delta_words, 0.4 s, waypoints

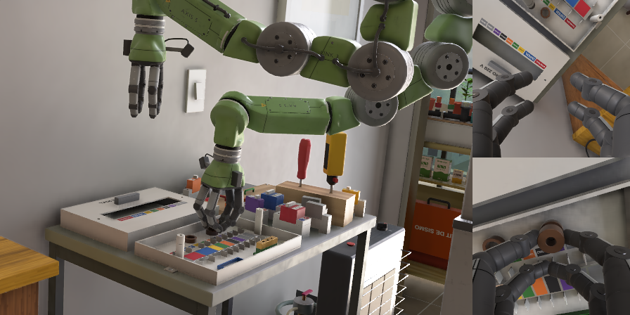R -7 442 1346, -6 100 1, 78 4 62, 18, tips 19 -17 146, 18 17 145, -18 2 140, -18 -7 143. L -169 186 1280, 0 100 0, 0 0 -100, 39, tips 18 27 146, 18 -28 147, -18 -28 147, -18 28 147. Base. Camera 1313, 2 21 98, 100 -8 0

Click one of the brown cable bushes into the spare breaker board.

R right 1 away 2 tipaway 0 close 15t500526487i499464480m500481489r500526484 L left 1 down 1 close 1t500499499i500500499m500500499r500500499 B500500500
